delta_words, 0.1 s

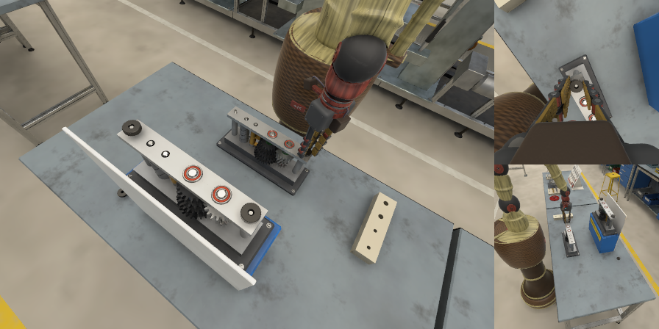R 211 495 354, 0 100 -1, -86 -1 -52, 27. Base. Camera 675, 7 86 51, 100 -8 0

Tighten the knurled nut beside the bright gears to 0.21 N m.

R right 1 away 2 cw 31 close 27 B500500500
